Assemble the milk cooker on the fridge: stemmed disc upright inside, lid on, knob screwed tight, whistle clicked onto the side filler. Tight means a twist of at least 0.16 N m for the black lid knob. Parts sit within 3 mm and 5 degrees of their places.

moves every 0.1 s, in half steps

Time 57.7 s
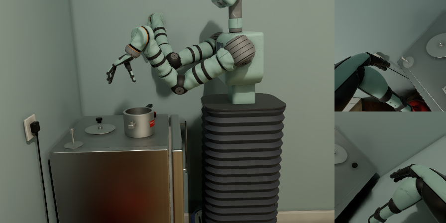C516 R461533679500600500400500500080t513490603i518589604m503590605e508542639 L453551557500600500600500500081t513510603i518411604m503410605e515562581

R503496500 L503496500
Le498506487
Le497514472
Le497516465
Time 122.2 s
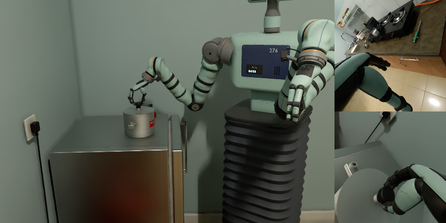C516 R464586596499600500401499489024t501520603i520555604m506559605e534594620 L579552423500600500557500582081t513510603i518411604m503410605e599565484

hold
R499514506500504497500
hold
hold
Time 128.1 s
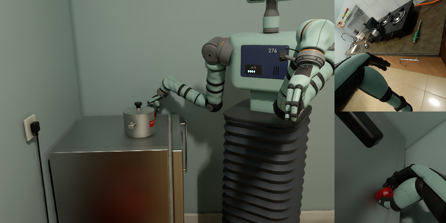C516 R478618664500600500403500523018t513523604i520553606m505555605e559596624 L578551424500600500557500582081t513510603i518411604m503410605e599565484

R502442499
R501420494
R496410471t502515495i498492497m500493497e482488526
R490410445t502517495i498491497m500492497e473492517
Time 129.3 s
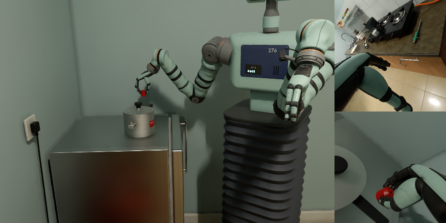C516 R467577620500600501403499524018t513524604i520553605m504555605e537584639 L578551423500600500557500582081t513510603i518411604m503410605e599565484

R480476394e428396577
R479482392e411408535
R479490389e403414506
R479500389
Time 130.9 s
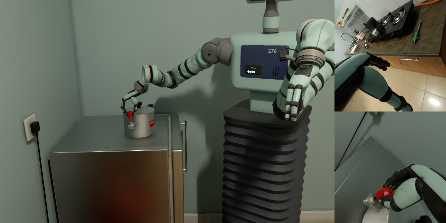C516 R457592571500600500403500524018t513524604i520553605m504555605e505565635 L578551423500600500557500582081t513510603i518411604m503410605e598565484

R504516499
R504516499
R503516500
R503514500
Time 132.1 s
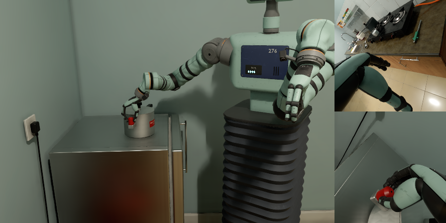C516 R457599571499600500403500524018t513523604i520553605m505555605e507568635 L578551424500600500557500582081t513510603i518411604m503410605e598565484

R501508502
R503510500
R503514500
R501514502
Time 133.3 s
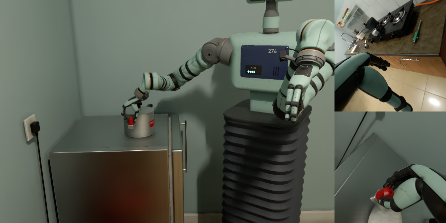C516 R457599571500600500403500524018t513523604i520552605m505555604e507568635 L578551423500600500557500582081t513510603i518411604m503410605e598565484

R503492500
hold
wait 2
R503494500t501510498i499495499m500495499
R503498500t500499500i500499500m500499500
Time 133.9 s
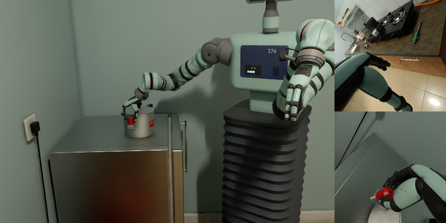C516 R457599571500600500403500524019t513522604i520553605m505555605e507568635 L578551424500600500557500582081t513510603i518411604m503410605e598565484

Ri500501500m500501500
Rt500499500i500502500m500502500
Rt500499500i500502500m500502500
R503494500t500498500i500503500m500503500
R506482501t500495500i500507500m500506500
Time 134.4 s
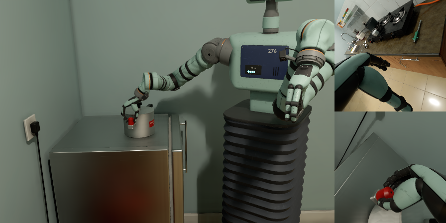C516 R457599571500600500403500524024t513520604i520556605m505558605e507568635 L578551424500600500557500582081t513510603i518411604m503410605e598565484

R510464500t500498500i500504500m500503500
R522438499t500494500i500508500m500507500
R538416497t499489500i500511500m500511500e472454506
R555406497t499486500i500514500m500513500e452386525
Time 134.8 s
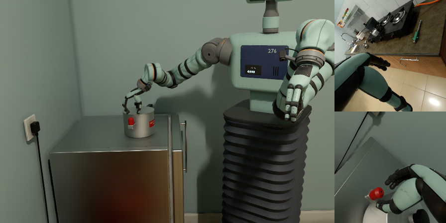C516 R460589571500600500403500524035t513515604i520563605m505564605e504563635 L578551424500600500557500582081t513510603i518411604m503410605e599565484

R570408498e445322533
R579420497e459316518
R576430499500502497500m500502500e480336500 Le500500500
R552452504500504497500e500354497
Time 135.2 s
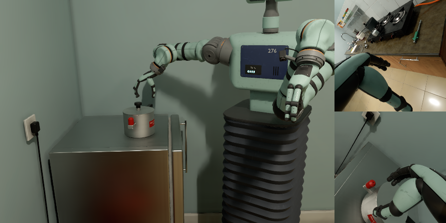C516 R477569571498600500403499524059t512503604i520575605m505575605e496526640 L578551424500600500557500582081t513510603i518411604m503410605e599565484

R532476499e507374485
R521486495500498497500e508406477
R516490491e504440482
Re501472487
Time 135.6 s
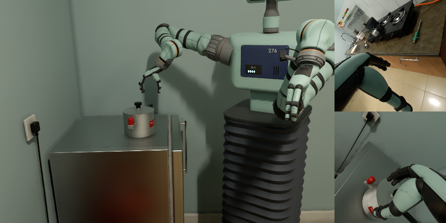C516 R482566570500600500403500524060t512503604i520575605m505576605e498505637 L578551424500600500557500582081t513510603i518411604m503410605e599565484

R504496499
hold
hold
hold
hold
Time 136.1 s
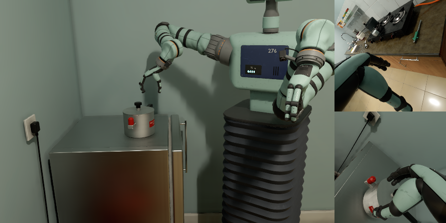C516 R482566570500600500403500524060t512503604i520575605m505576605e498504636 L578551424500600500557500582081t513510603i518411604m503410605e598565484

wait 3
R504498502
hold
hold
R503496500
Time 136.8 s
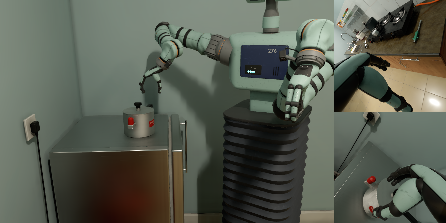C516 R482566570500600500403500524060t512503604i520575605m505576605e498504637 L578551424500600500557500582081t513510603i518411604m503410605e598565484

hold
hold
hold
hold
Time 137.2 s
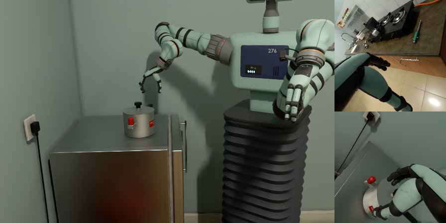C516 R482566570500600500403500524060t512503604i520575605m505576605e498504637 L578551424500600500557500582081t513510603i518411604m503410605e598565484

hold
hold
hold
hold
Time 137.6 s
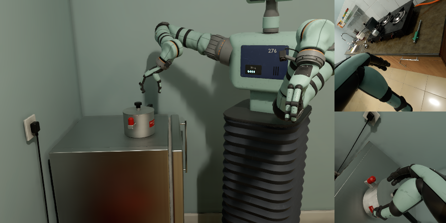C516 R482566570500600500403500524060t512503604i520575605m505576605e498504637 L578551424500600500557500582081t513510603i518411604m503410605e598565484

done
